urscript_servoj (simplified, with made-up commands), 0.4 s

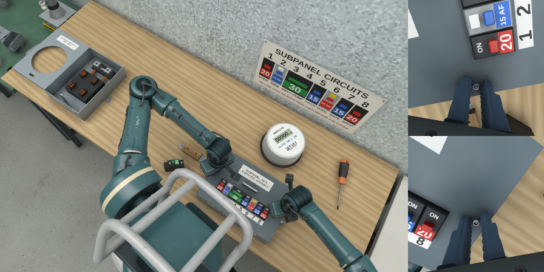R joints 96 31 -106 112 -89 76 20, 394 -90 909, 0 0 -100, 87 -50 0, 14. L joints 88 52 -99 133 82 -83 -19, 321 169 909, 0 0 -100, -99 17 1, 14. Torso joints 391. Base. Camera 52 -62 1977, 28 31 -91, 76 -65 1
right: servoj([1.6832, 0.5406, -1.8581, 1.9513, -1.5610, 1.3261, 0.3497])
right: rq_move(223)
left: servoj([1.5404, 0.9034, -1.7280, 2.3133, 1.4386, -1.4519, -0.3248])
left: rq_move(223)
set_torso([0.391])
set_base([0.000, 0.000, 0.0000])

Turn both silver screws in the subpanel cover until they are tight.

right: servoj([1.6741, 0.5421, -1.8460, 1.9555, -1.5731, 1.3374, -0.6311])
left: servoj([1.5110, 0.9068, -1.6950, 2.3084, 1.4392, -1.4704, 0.6541])
set_base([0.000, 0.000, 0.0003])
